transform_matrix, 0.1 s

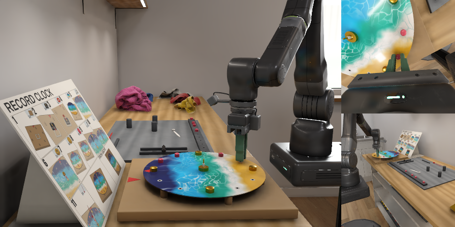R 397 313 65, 0 0 -100, -50 -87 0, 13. Base. Camera 607 1142 344, -2 -98 -19, -100 3 0
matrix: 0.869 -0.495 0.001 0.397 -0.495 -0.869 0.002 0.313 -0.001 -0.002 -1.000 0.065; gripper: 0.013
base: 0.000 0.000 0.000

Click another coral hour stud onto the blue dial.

matrix: 0.869 -0.495 0.001 0.397 -0.495 -0.869 0.003 0.313 -0.001 -0.003 -1.000 0.057; gripper: 0.003
